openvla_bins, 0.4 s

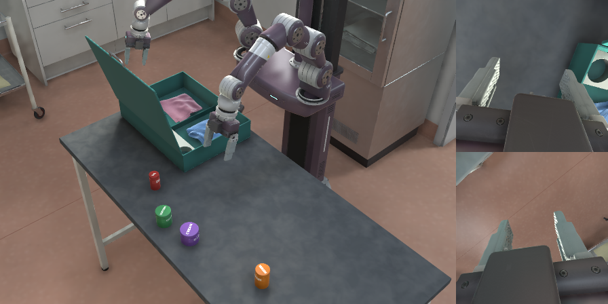R -383 -376 2217, -21 77 61, -95 0 -32, 60. L -34 -8 1775, -21 85 48, -71 -47 53, 87. Base. Camera 1317, 0 -75 -66

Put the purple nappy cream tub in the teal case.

121 120 138 128 128 128 164 128 128 128 128 128 128 236 132 143 128
